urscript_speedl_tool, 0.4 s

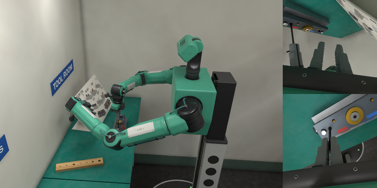R -134 929 1419, 0 100 -1, 38 1 92, 5. L -298 876 1401, 42 64 65, -61 -33 72, 22. Base. Camera 1071, 1 46 89, 100 -3 0

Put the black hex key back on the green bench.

speedl(in_tool([0.002, 0.002, -0.046, -0.01, 0.03, -0.20]), a=5) # right
rq_move(255) # right
speedl(in_tool([0.000, 0.000, 0.000, 0.00, 0.00, 0.00]), a=5) # left
rq_move(205) # left
set_base([0.000, 0.000, 0.000])
